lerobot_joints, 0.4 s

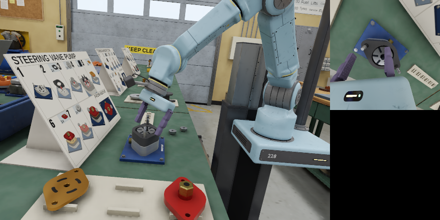R joints 42 39 -36 105 51 31 94, 297 -530 102, 20 -37 -91, -64 -75 17, 72. Torso joints 527. Camera 906 -478 312, -96 3 -28, 0 100 9
{"j1.pos": 41.7, "j2.pos": 38.5, "j3.pos": -35.6, "j4.pos": 105.2, "j5.pos": 50.9, "j6.pos": 31.5, "j7.pos": 93.8, "grip.pos": 100, "t1.pos": 526.9}

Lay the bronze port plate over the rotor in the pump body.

{"j1.pos": 21.8, "j2.pos": 54.3, "j3.pos": -63.6, "j4.pos": 100.5, "j5.pos": 43.3, "j6.pos": 40.1, "j7.pos": 137.1, "grip.pos": 100, "t1.pos": 526.9}
